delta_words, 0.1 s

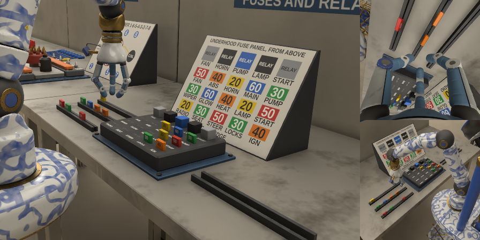R -196 282 1179, -1 100 -2, 80 2 60, 31, tips 0 -24 146, 21 12 146, -20 12 147. Base. Camera 1258, 1 29 96, 100 -3 0

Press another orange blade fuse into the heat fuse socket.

R left 20 down 15 away 22 tipaway 1 close 1t500500499i500500500m500500500
